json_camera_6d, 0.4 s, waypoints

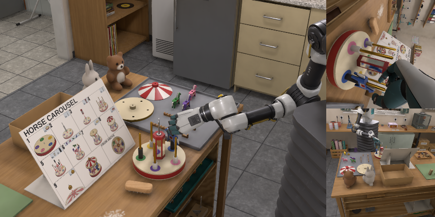R 39 74 1614, -57 14 81, -72 39 -57, 17, tips 15 25 124, 15 69 126, 6 43 74, -10 41 66, -21 39 60. Base. Camera 1860, 0 -84 -54
{"arm": {"position": [0.039, 0.074, 1.614], "rotation": [0.396, 0.910, 0.123, -0.723, 0.391, -0.569], "gripper": 0.017, "thumb": [0.015, 0.025, 0.124], "index": [0.015, 0.069, 0.126], "middle": [0.006, 0.043, 0.074], "ring": [-0.010, 0.041, 0.066], "little": [-0.021, 0.039, 0.060]}, "base": [0.000, 0.000, 0.000]}

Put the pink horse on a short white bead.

{"arm": {"position": [0.054, 0.019, 1.661], "rotation": [0.301, 0.953, 0.020, -0.855, 0.279, -0.436], "gripper": 0.016, "thumb": [0.015, 0.024, 0.124], "index": [0.015, 0.069, 0.125], "middle": [0.006, 0.044, 0.073], "ring": [-0.010, 0.041, 0.066], "little": [-0.021, 0.039, 0.059]}, "base": [0.000, 0.000, 0.000]}
